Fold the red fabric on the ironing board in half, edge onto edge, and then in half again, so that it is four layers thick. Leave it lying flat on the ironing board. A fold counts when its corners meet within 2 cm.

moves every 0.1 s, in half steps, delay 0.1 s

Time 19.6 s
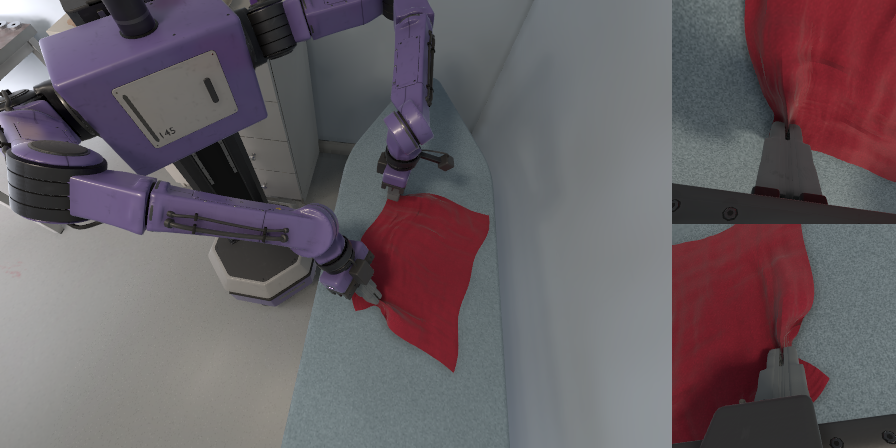C561 R513651291549582470449500414002e408574309 L529653354500600500461500408002e532582436

R497468500e494480502 L500468500
R499482498e496490501 L501482502
Re497496500
hold
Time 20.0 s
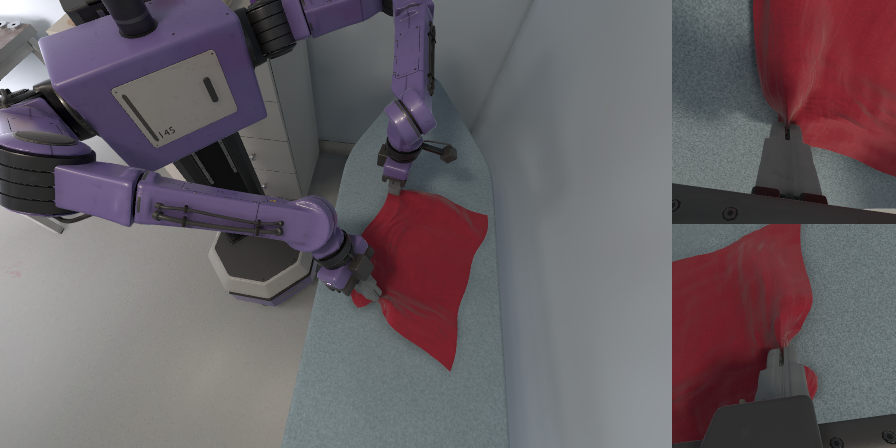C561 R513647291549582470449500414002e408571310 L529649354500600500461500408002e532581437

R500498500
hold
R498498504 L500498500
R488488514500506500500 L504486509500506500500
R474476529500512500500 L508472519500512500500
R457458550500520500500 L514450534500520500500
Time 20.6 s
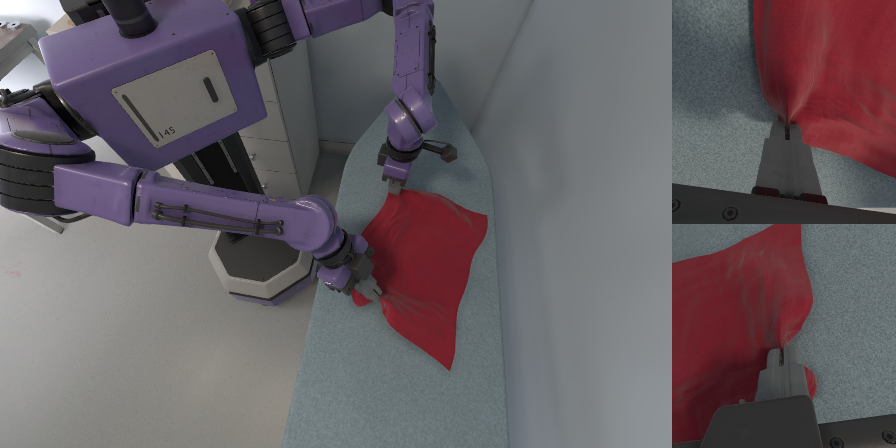C561 R512646292549582469447500415002e407569310 L530648355500600500459500409002e532581438

R443444568501526502500 L516432543500526500500
R435434581501530502500 L518418546500530500500
R433430585501532502500 L520412545500532500500
R437428587500532500500 L519410540500532500500
